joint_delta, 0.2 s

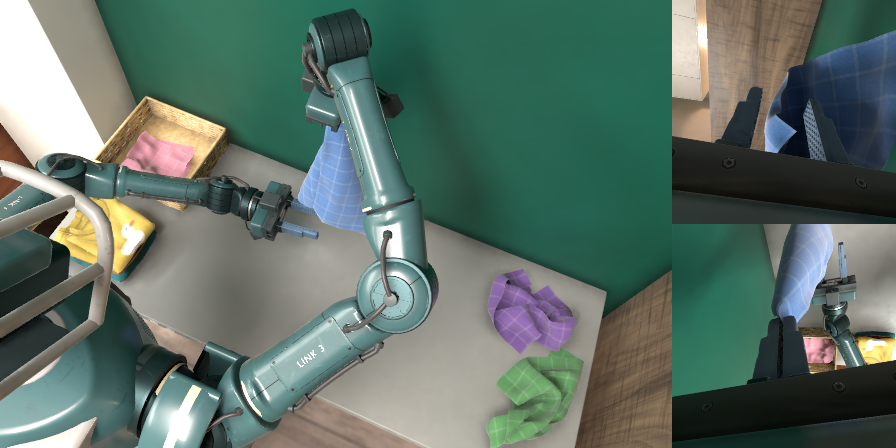R joints 131 36 -97 75 -67 101 129, 507 -207 1251, 26 9 -96, -96 -4 -26, 2. L joints 66 11 -94 73 21 26 47, 480 -195 942, 8 -100 6, 100 8 0, 41. Torso joints 366. Base. Camera -14 -397 1911, 46 15 -88, 39 -92 5

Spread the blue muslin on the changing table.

R500500500500500500501498 L505491511501503494501500 B500500500
